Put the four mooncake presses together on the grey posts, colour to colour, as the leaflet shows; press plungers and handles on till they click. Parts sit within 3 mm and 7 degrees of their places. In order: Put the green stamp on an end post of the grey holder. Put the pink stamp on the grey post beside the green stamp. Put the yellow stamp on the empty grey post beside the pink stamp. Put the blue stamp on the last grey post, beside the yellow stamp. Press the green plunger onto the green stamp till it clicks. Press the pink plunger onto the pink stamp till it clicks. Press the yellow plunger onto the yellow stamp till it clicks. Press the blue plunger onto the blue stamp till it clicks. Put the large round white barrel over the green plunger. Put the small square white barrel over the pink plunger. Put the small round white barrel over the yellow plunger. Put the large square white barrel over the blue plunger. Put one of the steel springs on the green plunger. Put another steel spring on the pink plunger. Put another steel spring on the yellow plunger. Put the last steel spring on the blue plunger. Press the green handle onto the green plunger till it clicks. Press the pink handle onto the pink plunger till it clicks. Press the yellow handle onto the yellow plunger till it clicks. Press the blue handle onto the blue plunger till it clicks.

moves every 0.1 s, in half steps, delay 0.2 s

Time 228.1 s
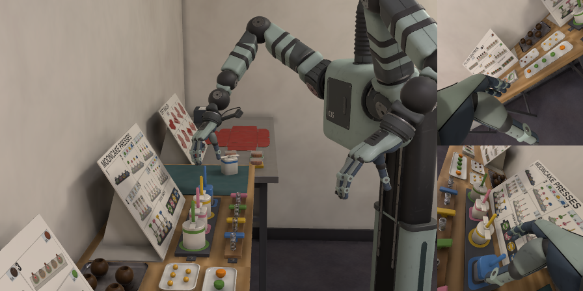C515 R491617654516597483433498426071t513497605i520580606m506581606r492534555e538525716 L567587490499600500597500524080t513510603i518411604m503411605r489410602e586497539

R521510592502462499500
R519518590502462499500
R519522590500460500500
R522522590500460500500
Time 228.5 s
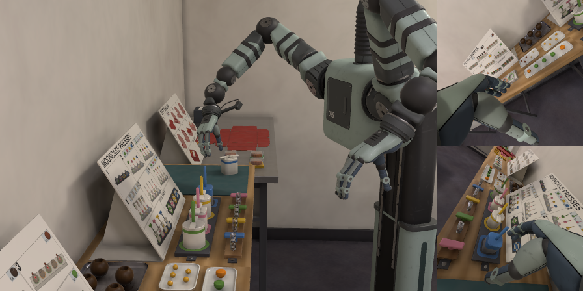C515 R495619671520597489453499412071t513497605i520580606m506581606r492534555e544527722 L567587490499600500597500524080t513510603i518411604m503411605r489410602e586497539

R522522590502462499500
R522522590502462499500
R521522589502460499500
R523522588502460499500
